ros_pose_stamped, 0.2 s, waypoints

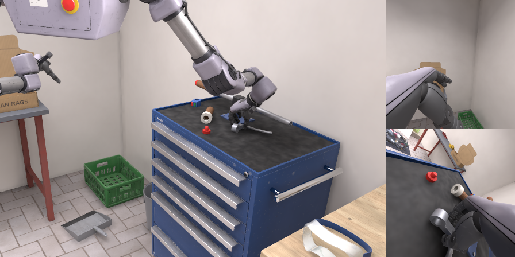R 492 -452 18, 26 -9 -96, 35 94 0, 25, tips 15 27 124, 22 67 125, 5 68 125, -13 69 122, -33 70 109. L 361 318 196, 71 -20 -67, -55 -75 -36, 96, tips 15 12 123, 26 -105 124, 5 -106 125, -16 -106 122, -40 -102 103. Base. Camera -979 -575 638, 89 20 -40, 23 -97 5
right_pose: {position: {x: 0.4923, y: -0.4520, z: 0.0175}, orientation: {x: 0.176, y: 0.975, z: -0.023, w: 0.135}}
right_gripper: {position: 0.0249}
right_thumb: {thumb_x: 0.0151, thumb_y: 0.0274, thumb_z: 0.1242}
right_index: {index_x: 0.0223, index_y: 0.0670, index_z: 0.1253}
right_middle: {middle_x: 0.0050, middle_y: 0.0676, middle_z: 0.1253}
right_ring: {ring_x: -0.0127, ring_y: 0.0689, ring_z: 0.1218}
right_little: {little_x: -0.0328, little_y: 0.0695, little_z: 0.1095}
left_pose: {position: {x: 0.3611, y: 0.3176, z: 0.1963}, orientation: {x: -0.846, y: 0.347, z: -0.401, w: 0.049}}
left_gripper: {position: 0.0960}
left_thumb: {thumb_x: 0.0150, thumb_y: 0.0120, thumb_z: 0.1231}
left_index: {index_x: 0.0259, index_y: -0.1054, index_z: 0.1244}
left_middle: {middle_x: 0.0050, middle_y: -0.1062, middle_z: 0.1253}
left_ring: {ring_x: -0.0161, ring_y: -0.1063, ring_z: 0.1217}
left_little: {little_x: -0.0397, little_y: -0.1020, little_z: 0.1032}
base: {forward: 0.0000, left: 0.0000, turn_left: 0.000}

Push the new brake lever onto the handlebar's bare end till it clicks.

right_pose: {position: {x: 0.4921, y: -0.4535, z: 0.0176}, orientation: {x: 0.170, y: 0.976, z: -0.019, w: 0.132}}
right_gripper: {position: 0.0284}
right_thumb: {thumb_x: 0.0151, thumb_y: 0.0249, thumb_z: 0.1240}
right_index: {index_x: 0.0220, index_y: 0.0684, index_z: 0.1256}
right_middle: {middle_x: 0.0050, middle_y: 0.0679, middle_z: 0.1256}
right_ring: {ring_x: -0.0132, ring_y: 0.0691, ring_z: 0.1218}
right_little: {little_x: -0.0326, little_y: 0.0694, little_z: 0.1094}
left_pose: {position: {x: 0.3606, y: 0.3172, z: 0.1968}, orientation: {x: -0.849, y: 0.346, z: -0.395, w: 0.049}}
base: {forward: 0.0002, left: -0.0003, turn_left: 0.000}
